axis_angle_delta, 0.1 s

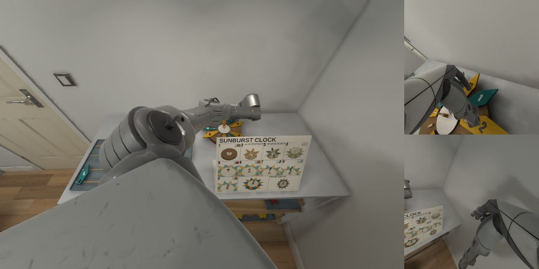R 450 2 1464, 0 0 -100, 100 0 0, 104, tips 9 -10 133, 25 112 135, 7 113 135, -11 113 131. L 656 602 908, 8 3 -100, 45 -89 1, 24, tips 15 -22 122, 17 -78 124, 7 -47 80, -11 -44 71. Base. Head 59 50. Camera 98 68 1619, 33 55 -76, 85 -52 0

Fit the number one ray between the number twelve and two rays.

right position: 0.0 0.0 0.0; rotation: 0.31 -0.91 0.26 0.1; thumb: 0.0 0.0 0.0; index: 0.0 0.0 0.0; ring: 0.0 0.0 0.0
left position: -1.0 -0.5 -0.3; rotation: -0.37 0.93 0.00 2.8; gripper: 2.1; thumb: 0.0 -0.3 0.0; index: 0.0 0.3 -0.1; middle: 0.0 0.0 0.0; ring: 0.0 0.0 0.0
